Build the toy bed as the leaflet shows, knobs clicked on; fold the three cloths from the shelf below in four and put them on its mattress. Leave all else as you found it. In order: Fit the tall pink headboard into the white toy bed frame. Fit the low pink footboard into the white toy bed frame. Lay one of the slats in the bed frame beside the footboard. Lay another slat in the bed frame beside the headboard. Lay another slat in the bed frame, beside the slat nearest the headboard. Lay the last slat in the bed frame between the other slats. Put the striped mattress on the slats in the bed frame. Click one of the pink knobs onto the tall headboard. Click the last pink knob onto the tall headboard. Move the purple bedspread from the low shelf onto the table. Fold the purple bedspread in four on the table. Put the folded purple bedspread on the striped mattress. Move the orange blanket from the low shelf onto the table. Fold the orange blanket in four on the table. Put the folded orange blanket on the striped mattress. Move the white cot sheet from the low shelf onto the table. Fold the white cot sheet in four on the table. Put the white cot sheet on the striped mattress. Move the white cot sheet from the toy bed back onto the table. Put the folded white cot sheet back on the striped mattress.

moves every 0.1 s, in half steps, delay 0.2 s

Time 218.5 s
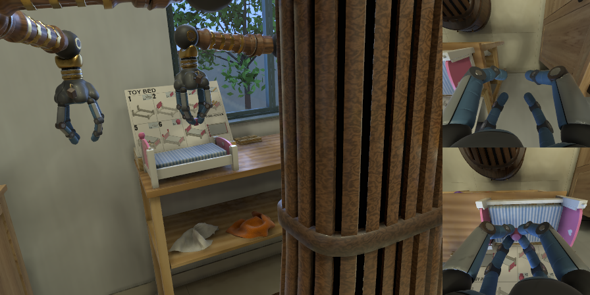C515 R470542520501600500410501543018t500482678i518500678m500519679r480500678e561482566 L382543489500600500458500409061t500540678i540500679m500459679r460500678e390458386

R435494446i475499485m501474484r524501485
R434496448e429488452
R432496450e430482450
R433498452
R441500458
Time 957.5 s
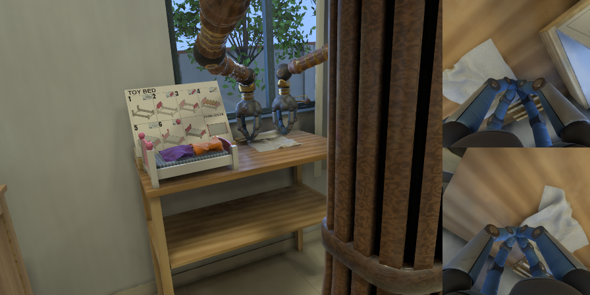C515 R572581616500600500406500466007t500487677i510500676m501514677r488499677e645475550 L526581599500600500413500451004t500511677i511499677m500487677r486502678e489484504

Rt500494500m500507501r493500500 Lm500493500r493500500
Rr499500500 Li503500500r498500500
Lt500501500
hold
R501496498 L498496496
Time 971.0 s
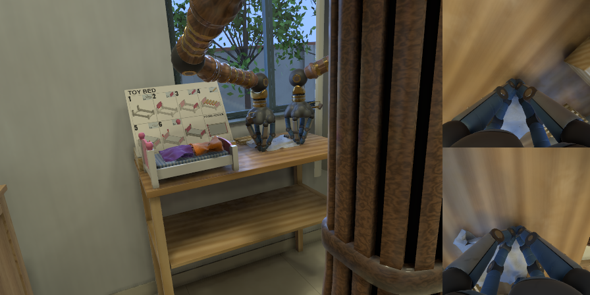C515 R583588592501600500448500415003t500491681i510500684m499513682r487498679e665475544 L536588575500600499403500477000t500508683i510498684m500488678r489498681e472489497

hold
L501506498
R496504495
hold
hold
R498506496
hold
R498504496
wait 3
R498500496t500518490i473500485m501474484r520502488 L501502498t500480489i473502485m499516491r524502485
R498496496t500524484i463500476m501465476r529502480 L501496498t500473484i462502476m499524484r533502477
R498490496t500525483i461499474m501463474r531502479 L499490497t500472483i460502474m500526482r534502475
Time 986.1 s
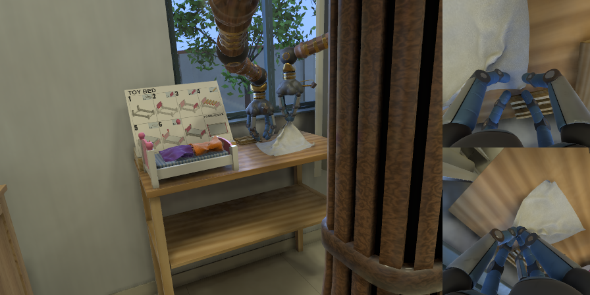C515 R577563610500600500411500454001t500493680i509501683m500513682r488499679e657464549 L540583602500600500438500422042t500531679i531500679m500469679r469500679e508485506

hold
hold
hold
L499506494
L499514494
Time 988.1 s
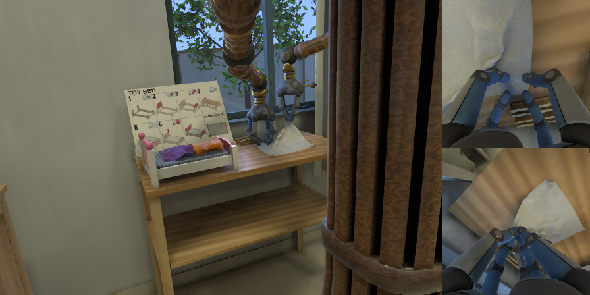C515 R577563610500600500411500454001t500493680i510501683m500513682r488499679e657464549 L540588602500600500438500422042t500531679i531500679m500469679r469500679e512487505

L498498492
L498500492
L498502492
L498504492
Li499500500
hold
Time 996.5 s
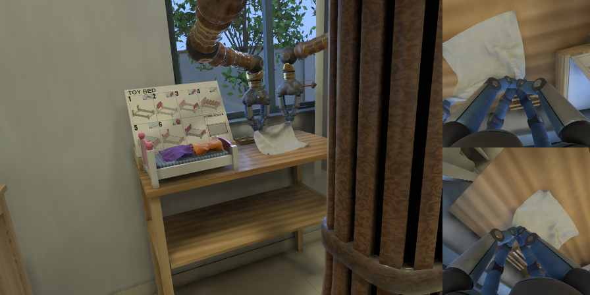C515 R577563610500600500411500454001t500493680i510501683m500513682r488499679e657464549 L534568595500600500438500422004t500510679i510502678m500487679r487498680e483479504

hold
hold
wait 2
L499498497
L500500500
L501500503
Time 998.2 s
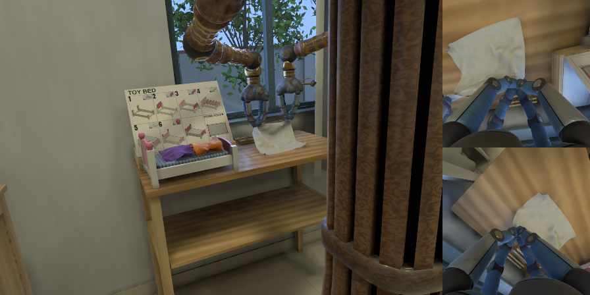C515 R576561610500600500411500454001t500493680i510501683m500513682r488499679e657462549 L533564595500600500440500420004t500510679i510502678m500487679r487498680e481477504

R494450501e491476504 L493452500500490500500e502474504
R494452501e490476505 L493452500500488500500e504474505
R494452501e488480504 L493452500500488500500e506476506
R494452501e490482505 L493452500500490500500
R492452502e488482504 L493452500e508490505
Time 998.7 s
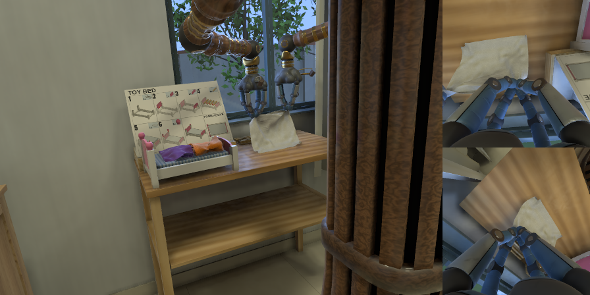C515 R575550611500600500411500454001t500493680i509501683m500513682r488499679e657456549 L531553595500600500447500415004t500510679i510502678m500487679r487498680e479471504

R492452502e485484505 L492452502e510480506
R492452502e485484505 L492452502e510472506
R493454503e485482505 L492452502e510474506
R494460501e486486503 L493460500
R494466501e486490503 L493466500
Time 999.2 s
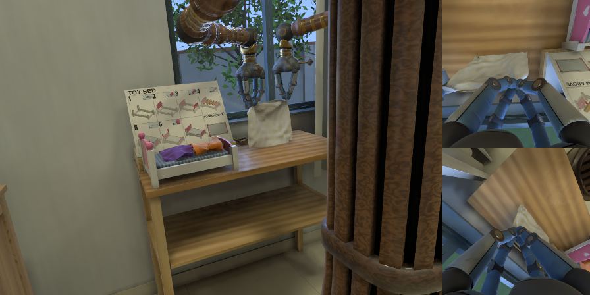C515 R574536612500600500411500453001t500493680i510501683m500513682r488499679e656449549 L530539596500600500452500412004t500510679i510502678m500487679r487498680e477464505

R496474500e486492503 L496474500
R496480500 L496480500
R497488498
hold
L500498496
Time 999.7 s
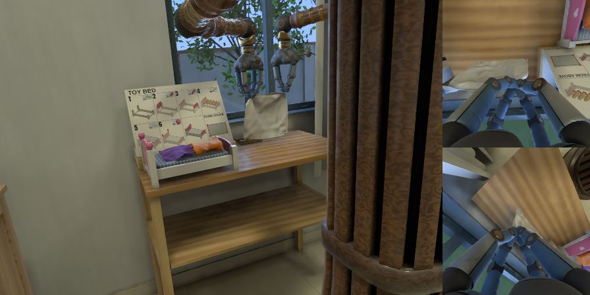C515 R573528613500600500411500454001t500493680i510501683m500513682r488499679e655445549 L528531597500600500452500412004t500510679i510502678m500487679r487498680e477460505

hold
hold
hold
hold
hold
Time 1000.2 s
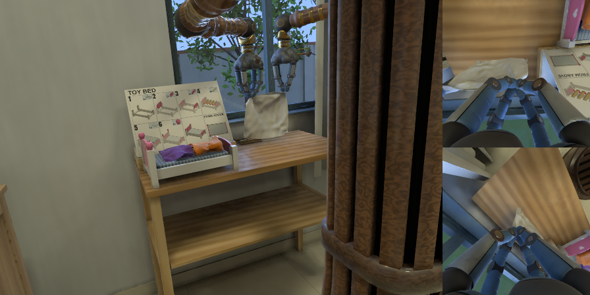C515 R572528613500600500411500454001t500493680i510501683m500513682r488499679e655445549 L528531597500600500452500412004t500510679i510502678m500487679r487498680e477460505

hold
R499504494 L499506494
R500512493 L498514492
R501522491 L498520492
R500526488 L498526489
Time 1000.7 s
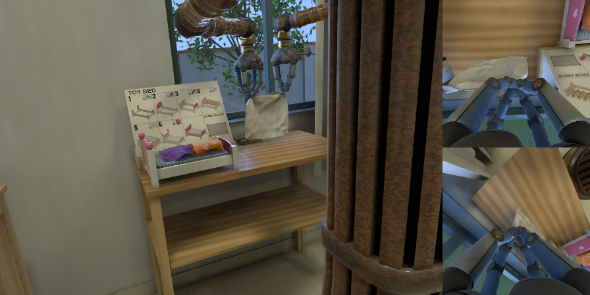C515 R572528613500600500411500453001t500493680i510501683m500513682r488499679e655445549 L528531597500600500452500412004t500510679i510502678m500487679r487498680e477461505

R502530482 L502532482
R506534475 L505534474
R509532468e514518497 L509530468e488518492
R512528463e518512495 L510526462e485514493
R511524460e518516495 L513526458
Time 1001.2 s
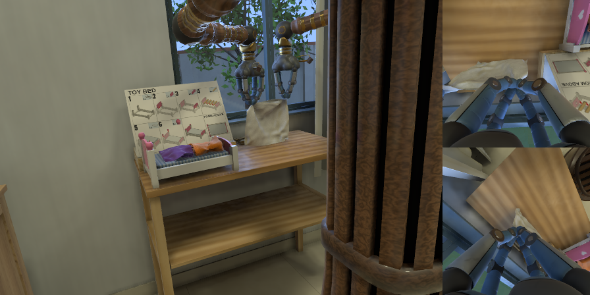C515 R573537610500600500411500453001t500493680i510501683m500513682r488499679e657450549 L529540594500600500452500412004t500510679i510502678m500487679r487498680e474466504

R511524460e519518493 L513528458
R513526461e520516494 L511524460
R514528459e519516493 L513526461
R511524460e520514491 L513526461
R511522460e516512494 L511524460
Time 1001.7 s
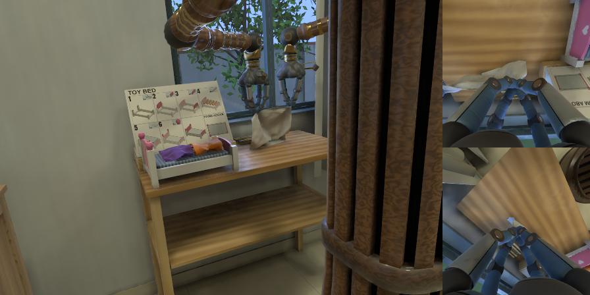C515 R577545600500600501411501454001t500493680i510501683m500513682r488499679e664452546 L532547583500600501452501412004t500510679i510502678m500487679r487498680e468470501

R514524459 L513522458
R513522458 L513522458
R514520456 L513520458
R515520458 L514522456e494516491
R515520458 L514520456e496510495
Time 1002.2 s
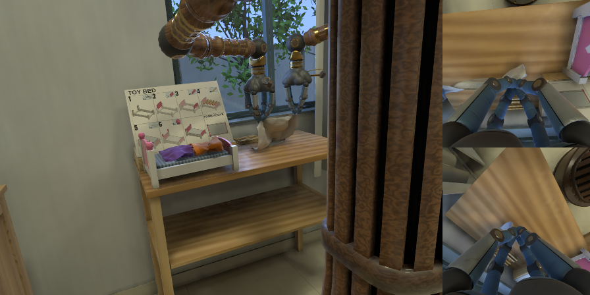C515 R580552589500600500411501453001t500493680i510501683m500513682r488499679e671455544 L536554573500600501452501412004t500510679i510502678m500487679r487498680e463475498

R514518456 L514518456
R512520455 L515520455
R514518456 L514520456
R514520456e515510491 L514520456
R513518458e515508491 L513518458
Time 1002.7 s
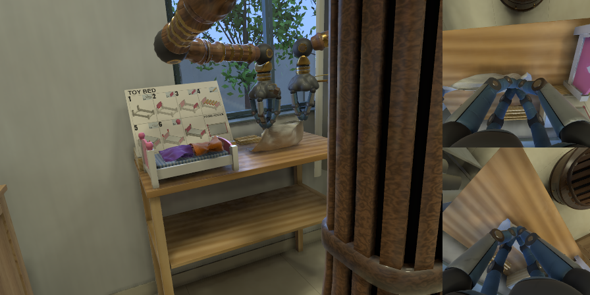C515 R585558578500600500411500454001t500493680i510501683m500513682r488499679e677458540 L540561561500600501452500412004t500510679i510502678m500487679r487498680e460479495

R514516464e515508491 L512516463
R511512469e512508493 L511514469
R506508475e508508495 L508510477498500499500
R505506482e504506498 L504506483
L502502489
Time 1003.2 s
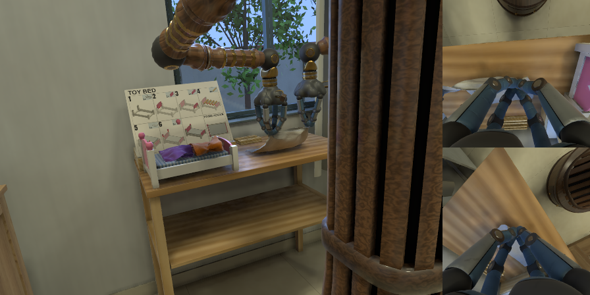C515 R588563568500600500411500453001t500493680i510501683m500513682r488499679e682459537 L544566551500600500452500412004t500510679i510502678m500487679r487498680e458483493

hold
hold
hold
hold
hold
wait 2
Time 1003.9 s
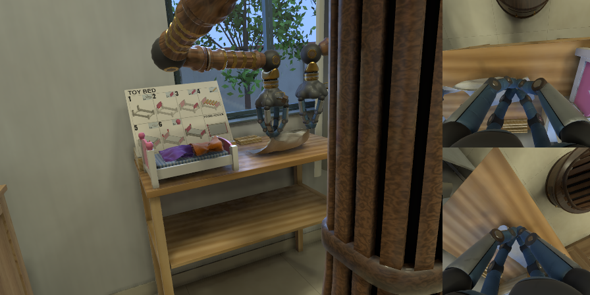C515 R589564566500600500411500454001t500493680i510501683m500513682r488499679e683460537 L545567549500600500452500412004t500510679i510502678m500487679r487498680e458484492

hold
hold
hold
hold
hold
hold
hold
L499498497502500501500
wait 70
R496498502500498500500 L494498501500498500500
R491498506 L491498504
R485498512500498500500 L487498506500496500500
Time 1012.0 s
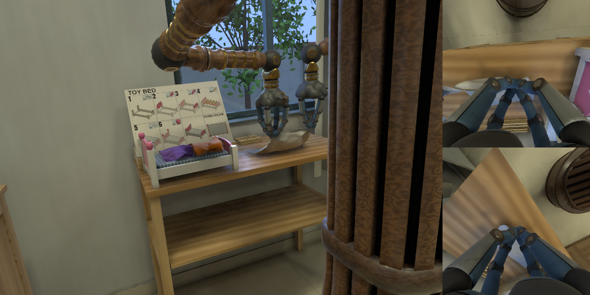C515 R589564566500600500412500453001t500493680i510501683m500513682r488499679e683460537 L545567549500600500452500412004t500510679i510502678m500487679r487498680e458484492

R484498518500496500500 L483498508
R480498523500496500500 L480498513500494500500
R476498527502496501500 L476500518500492500500e498498499
R474500529502494501500 L478502519500494500500e498496499
R474502529500494500500 L480504520501496498500e500498500
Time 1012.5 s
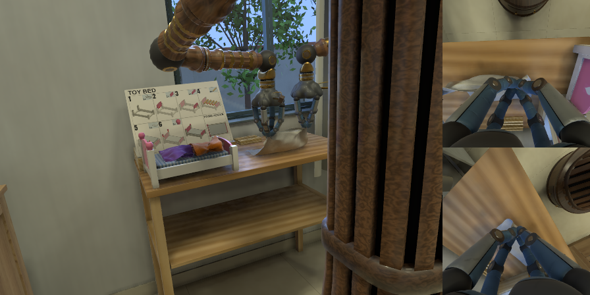C515 R585564571500600500413500450001t500493680i509501683m499513682r488499679e679461539 L541567553500600500456500410004t500510679i510502678m500487679r487498680e457484492

R477504528500496500500 L480506520503494499500
R477506528503496499500 L480508520502494501500
R479510529503494499500 L483510520500496500500
R480512528 L485512519500496500500
R483514527502496501500e468512513 L485514519
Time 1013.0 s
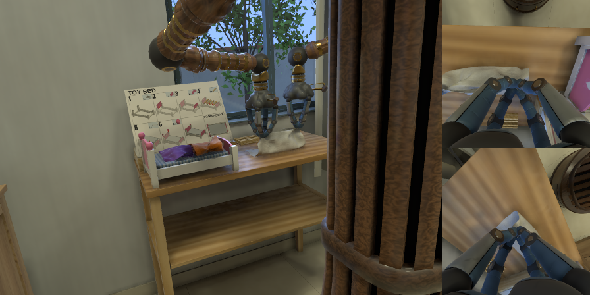C515 R579566579500600500415500447001t500493680i509501683m499513682r488499679e671462543 L536569559500600500461500408004t500510679i510502678m500487679r487498680e456484492

R481518526502496501500 L486516517502496501500
R482520524500496500500 L488518516
R483522523 L488520516500498500500
R486524522503498499500 L489520517500498500500
R487526520 L490520515
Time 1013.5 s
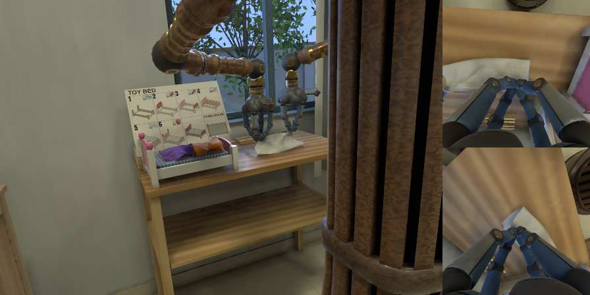C515 R573571588500600499418500443001t500493680i509501683m500513682r488499679e664466546 L532574565500600500464500407004t500510679i510502678m500487679r487498680e458486492

R488528519502498501500 L490522512503498499500
R491528518 L491524511
R491526513e475518505 L492522509e513506506
R494522510e478512505 L495516508
R497514508 L496510507
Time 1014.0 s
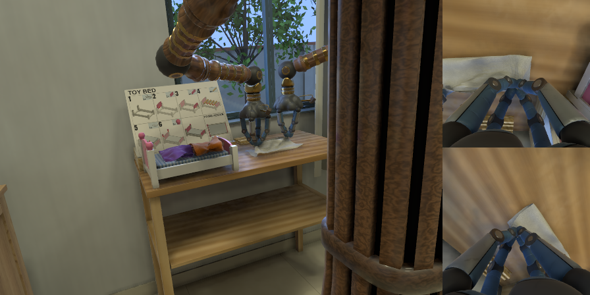C515 R570580594500600499419500442001t500493680i509501683m500513682r488499679e658472547 L529581569500600500465500406004t500510679i510502678m500487679r487498680e461489492

R498510503 L497508501
R497504501
hold
L499498497
hold
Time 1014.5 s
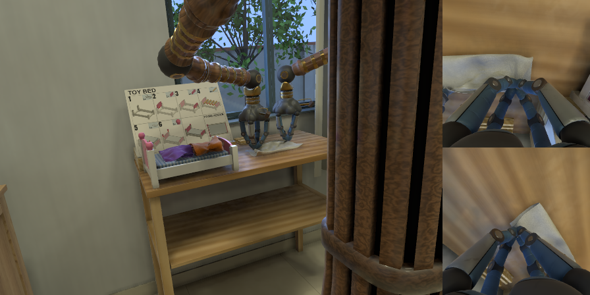C515 R570583596500600500419500442001t500493680i509501683m500513682r488499679e655474548 L528583571500600500465500406004t500510679i510502678m500487679r487498680e462490493

hold
R498500499 L498500499
R498502499 L498504499
R497504501 L497508501
R498504503 L499510502
R498506503 L499510502
R498506503 L497510501
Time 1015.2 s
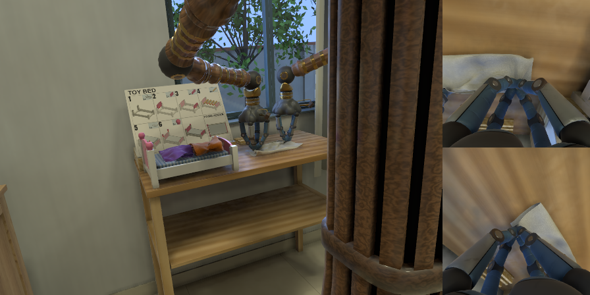C515 R569584596500600500419500442001t500493680i509501683m500513682r488499679e654475548 L528585571500600500465500406004t500510679i510502678m500487679r487498680e463490493

R496504502 L497508501
R497502501 L498506499
L498502499
hold
hold
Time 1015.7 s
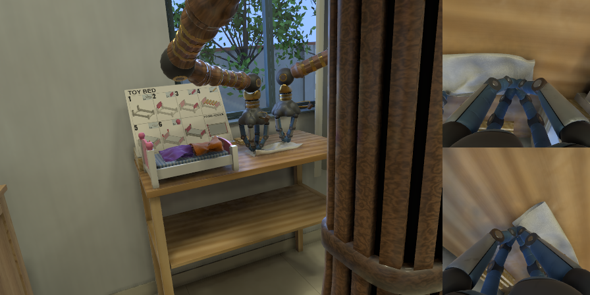C515 R569586598500600500419500442001t500493680i509501683m500513682r488499679e653476548 L528588572500600500465500406004t500510679i510502678m500487679r487498680e464492493

Lt500481487i473498481m500529480
Lt500490491i484498487m500519486r520502485
Lt500508498i505498497m500498496r498502495
Lt500517500i520498501m500483499r483502499
Lt500515501i522498502m499480501r480501500
Lt500515502i517499503r483501502
Lt500507501i507500501m500493501r493500501
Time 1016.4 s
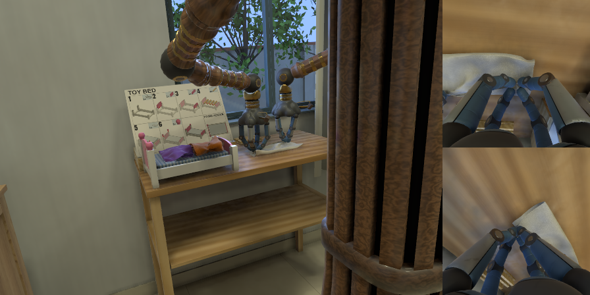C515 R569586598500600500419500442001t500493680i509501683m500513682r488499679e653476548 L528588572500600500465501406016t500518677i516501676m501483676r484499676e464492493

Li501500501m500499501
hold
L497498498
hold
L497500498
L498500499
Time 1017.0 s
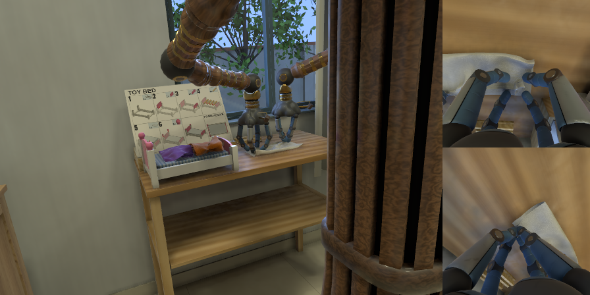C515 R569586598500600500419500442001t500493680i509501683m500513682r488499679e653476548 L528588572500600500465501406044t500532679i532500679m500468679r468500678e464492493

L498500499
hold
L497500498
hold
L497498498
L498498499
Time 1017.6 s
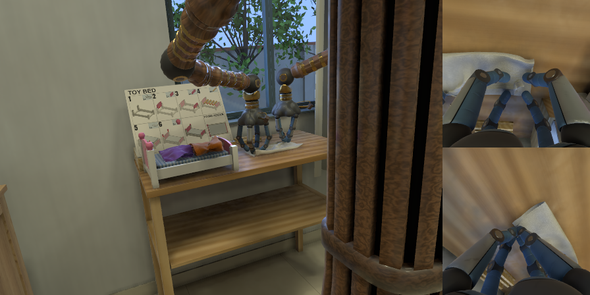C515 R569586598500600500419500442001t500493680i509501683m500513682r488499679e653476548 L527588573500600500465501406044t500532679i532500679m500468679r468500678e464492493

L497500501
hold
hold
L498500496
L497500498
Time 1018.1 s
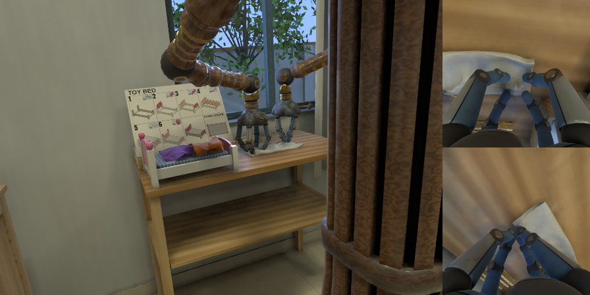C515 R569586598500600500419500442001t500493680i509501683m500513682r488499679e653476548 L527589573500600500465500406044t500532679i532500679m500468679r468500678e464492493

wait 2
L499498497500500500500
hold
Rt500523485i462499475r530501479
R500496500t500512490i478499487m500476483r519501486 L499494497
R502496501t500491497i501499494m500501493r495502497 L499490497
R501494503t500479499i521499496m501523500r479502501 L499488497
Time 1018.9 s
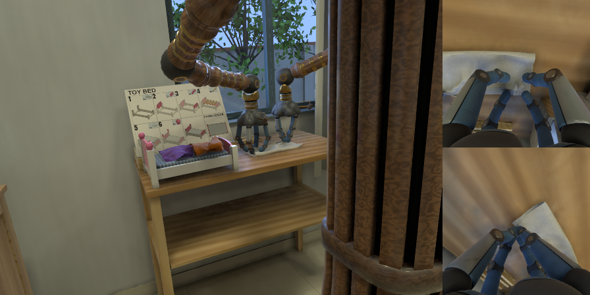C515 R569586598500600500419500442001t500493680i509501683m500513682r488498679e653476548 L526589573500600500465500406044t500532679i532500679m500468679r468500678e464492493

R501494503t500476500i525499498m501522498r478502501 L499488497
Rt500483501i523500499 L499488497
R502496501i511500499m500506499r494500500 L499488497
R502496501i503500499 L499488497
R501496503 L498488499
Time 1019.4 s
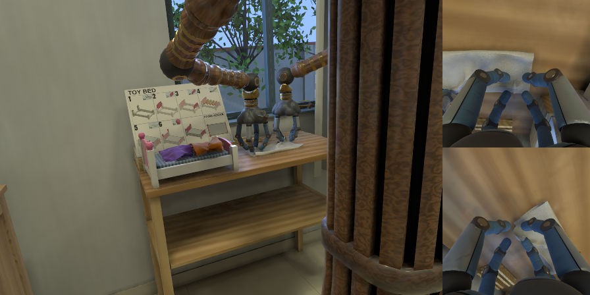C515 R569585599500600500419500442045t500468679i531500679m500533678r468500678e653476548 L527586573500600500465500406044t500532679i532500679m500468679r468500678e463492493

R499496502 L498488499
R500494500 L499488497
R502494501 L499488497
R501494503 L499488497
R501496503 L499488497
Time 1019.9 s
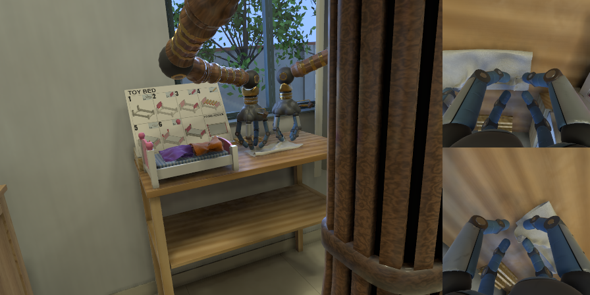C515 R570585600500600500419500442048t500466679i534500678m500535678r466500678e653476548 L526584573500600500465500406044t500532679i532500679m500468679r468500678e463490493

R502496501 L499488497
R502496501 L499488497
R502496501 L499490497
R500496500
L499496497
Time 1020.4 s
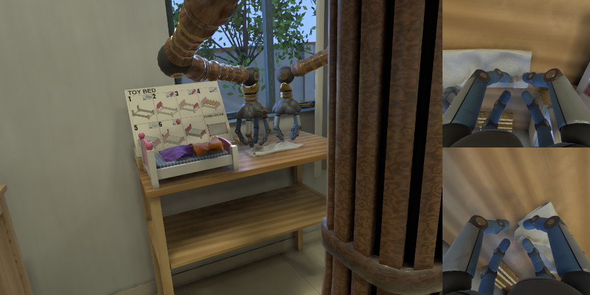C515 R570584601500600500419500442048t500466679i534500678m500535678r466500678e653475548 L527581573500600500465500406044t500532679i532500679m500468679r468500678e462489493

hold
hold
R499494497
R499490497
R500484496
R499482494
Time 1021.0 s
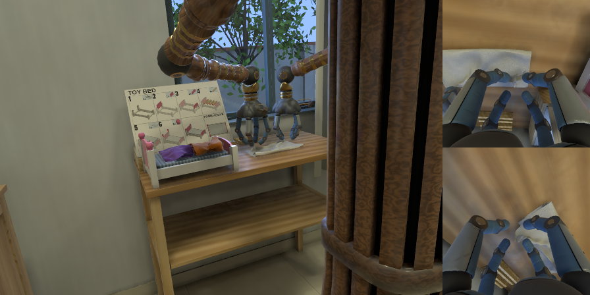C515 R570584601500600500419500442048t500466679i534500678m500535678r466500678e653475548 L527580573500600500465500406044t500532679i532500679m500468679r468500678e462489493

R499478494e495488504
R500474493
R502472494
R500472496
R499476494
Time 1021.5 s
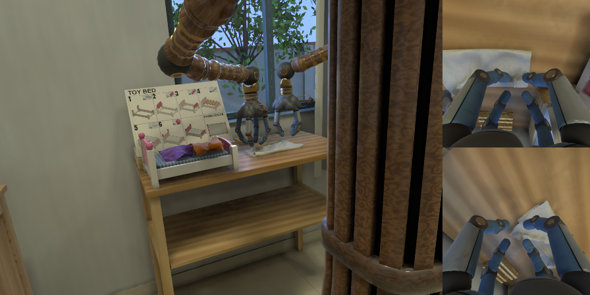C515 R570580601500600500419500442048t500466679i534500678m500535678r466500678e654472548 L527580573500600500465500406044t500532679i532500679m500468679r468500678e462489493

R499480494
R499486497
R499488497
hold
hold
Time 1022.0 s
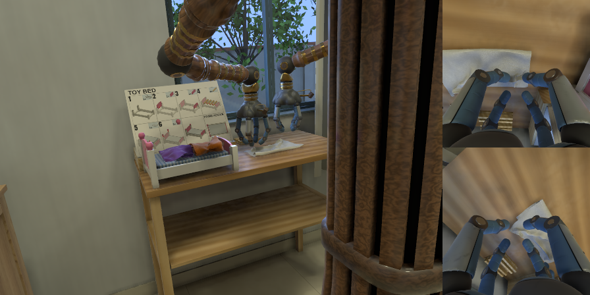C515 R571573600500600500419500442048t500466679i534500678m500535678r466500678e656469548 L527580573500600500465500406044t500532679i532500679m500468679r468500678e462489493

hold
R507496497 L499496497t500506500i506500500m500494500r495500500
R512492496 L501494498502500501500t500511500i511500500m500489500r489500500
R519488496 L504490498505500503500t500515500i516500500m500484500r484500500
R527486496e514490497 L506488499506500502500t500517500i518500500m500482500r482500500
